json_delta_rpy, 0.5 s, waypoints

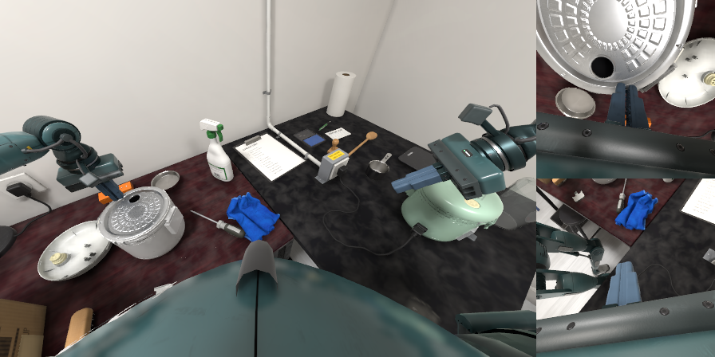R 336 -287 296, 11 70 -71, 99 -17 -1, 0. L 443 422 165, 1 1 -100, -49 87 1, 4. Base. Head -2 47. Camera 109 -3 578, 68 -3 -74, -4 -100 0

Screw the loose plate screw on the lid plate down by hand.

{"right": {"position": {"x": 0.0, "y": -0.1, "z": -0.1}, "grip": 0.03}, "left": {"position": {"x": -1.0, "y": 0.0, "z": 0.0}, "rotation": {"roll": 0.3, "pitch": 1.0, "yaw": -40.8}, "grip": 0.17}}
